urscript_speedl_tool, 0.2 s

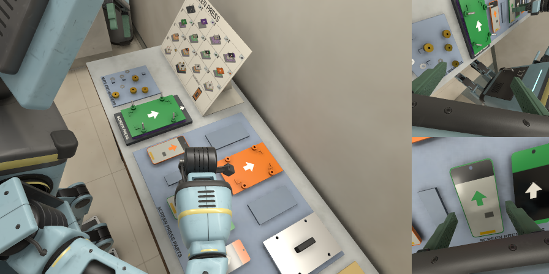R 42 735 279, 0 100 0, 46 0 -89, 83. L -226 561 777, 16 66 -73, -13 -72 -68, 110. Base. Camera 1631, 9 83 55, 99 -10 0

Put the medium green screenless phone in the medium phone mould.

speedl(in_tool([0.003, 0.004, 0.080, 0.00, 0.00, 0.00]), a=5) # right
rq_move(63) # right
speedl(in_tool([0.000, 0.000, 0.000, 0.00, 0.00, 0.00]), a=5) # left
rq_move(0) # left
set_base([0.000, 0.000, 0.00])
